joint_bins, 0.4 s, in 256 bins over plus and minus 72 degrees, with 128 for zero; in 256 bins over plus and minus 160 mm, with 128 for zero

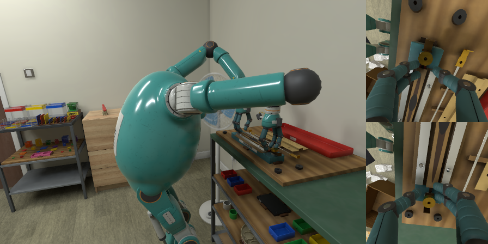R joints 98 75 -81 122 -86 79 -122, 409 -208 919, 0 0 -100, 98 19 0, 24, tips 0 -20 145, 12 20 147, -12 23 147. L joints 140 38 -126 106 -56 47 81, 429 47 919, 0 0 -100, 98 20 0, 24, tips 0 20 145, 12 -22 147, -12 -20 146. Torso joints 449. Base. Camera -149 -908 1280, 24 93 -28, 96 -26 -4

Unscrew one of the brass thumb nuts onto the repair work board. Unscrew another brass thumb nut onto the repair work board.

124 137 129 124 129 127 114 44 128 128 128 128 129 128 128 128 128 130 138 122 139 122 125 127 44 128 128 128 128 127 128 128 127 128 128 128 128 128
